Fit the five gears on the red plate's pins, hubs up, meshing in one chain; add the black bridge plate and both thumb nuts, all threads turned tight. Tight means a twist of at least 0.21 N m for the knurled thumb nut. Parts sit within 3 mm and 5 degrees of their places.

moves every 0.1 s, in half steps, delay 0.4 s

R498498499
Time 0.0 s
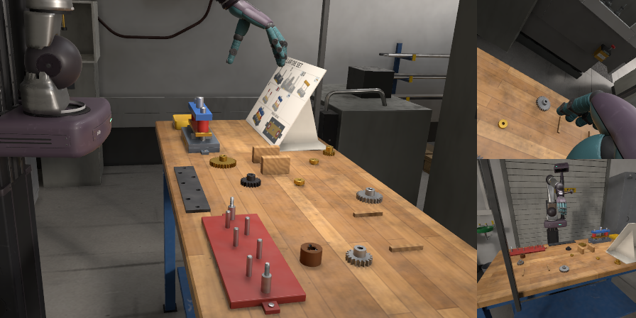C519 R510532528500600500600500505096t515488623i521606624m504606625r487607622l472604602e403447504

hold
Ri501500500r500489501l500498501
Ri502500500m501500500r500458494l502476507
Ri502500500m502500500r502437467l506446496
Rm502500500r503449447l507439468
Rr502477457l505461455
Rl501489465
Rr500500496l500500486
Rr500500498l501500497
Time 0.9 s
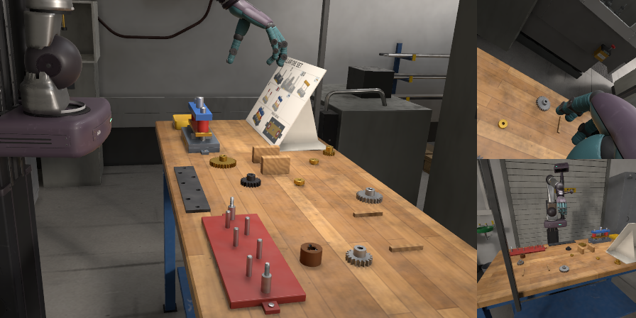C519 R510532528500600500600500505096t515488623i523605624m505606625r488550603l476563606e403447504

Rr500500498l501500498 B501504503
Rr500500498 B502516510
Rr500500498l500500498 B504531519
Rr500500498 B505545526
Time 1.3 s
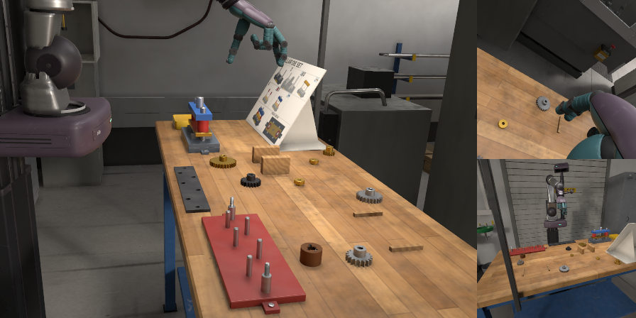C519 R510532528500600500600500505096t515488623i523606624m506606625r490540570l478538563e403447504

Rl500500499 B506553531
R497500503l500501499 B506556534
Rr500501499 B506554533
B505547528
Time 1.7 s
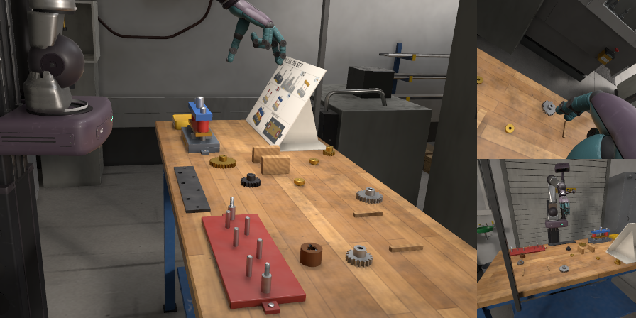C519 R510532537500600500600500508096t515488623i523606624m506606625r490539568l479538561e403447511

B504535522
B502521513
hold
hold
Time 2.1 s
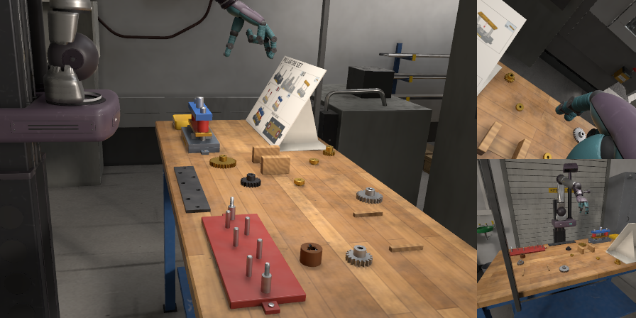C519 R507532575500600500598500518096t515488623i523606624m506606625r490540567l479539560e403447537

hold
hold
hold
hold
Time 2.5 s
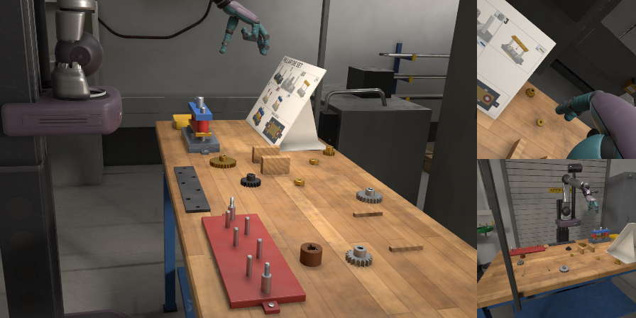C519 R504532590500600500598500522096t515488623i523606624m506606625r490540566l479539560e402447548

hold
hold
R523514499500496500500t500509501i500488501m500491500
R550532504500490500500t500512501i500485501m500488500
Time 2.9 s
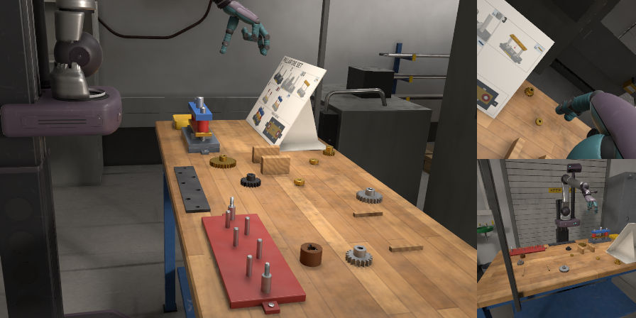C519 R504532589500600500598500522096t515488623i523606624m506606625r490540566l479539560e402447547

R583554506500480500500t500513501i501487500m500488500
R603568511500474500500t500512500i501489500m500488500
R615576508501468498500t500513500i500488500m500488500
R620578509501464498500t500512500i500488500m500488500
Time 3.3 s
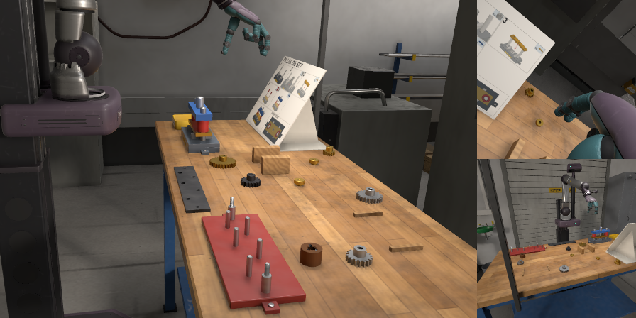C519 R507534590500600499597500524086t515495624i523595626m506599625r490540566l479539560e406448549

R620580509501460498500t500512500i500495500m500488500
R618580511501458498500t500504500i500495500m500495500
R617582512501458498500t500502500i500497500m500495500
R616584514504460498500t500499500i500499500m500499500
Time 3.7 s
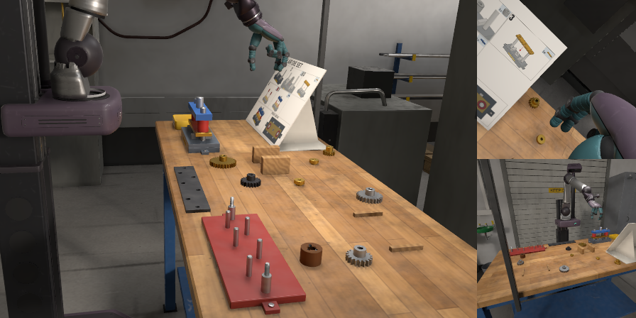C519 R526547592499600499591501541056t515511624i524580625m506584625r490540566l479539560e429452552

R612590518504462498500t500509499i500496499m500494499r500500498l500500499
R609594521503466497500t500503500i500499500m500499500r500500499
R604598525501470498500t500508499i499495500m500495499r500500499
R598600528501476498500t500498500i500502500m500502500r500500501l501500500
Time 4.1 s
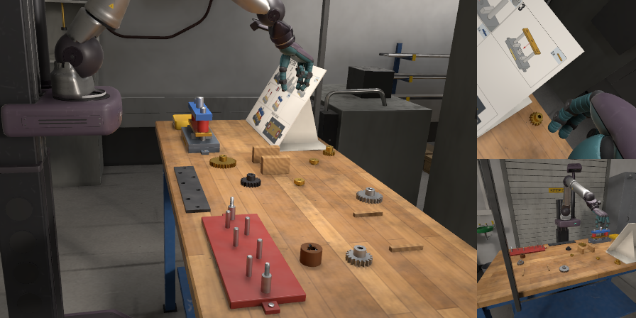C519 R546561595499600499579501562045t515516624i524576625m506576625r490540566l479539560e455467546

R590602531i500502500
R581598532
R566582528500498497500
R548562521
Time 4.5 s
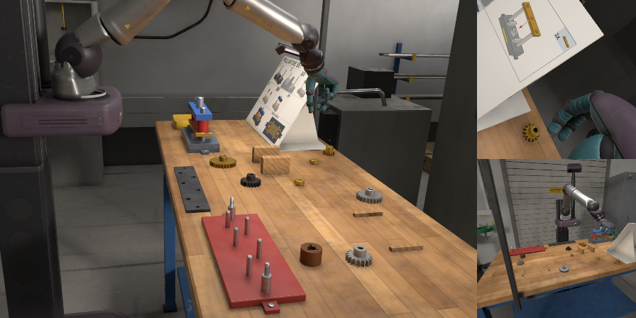C519 R565578599499600500566501575035t515522624i523573625m506573625r490540565l479539559e475489545

R529536512
R512516505
hold
hold
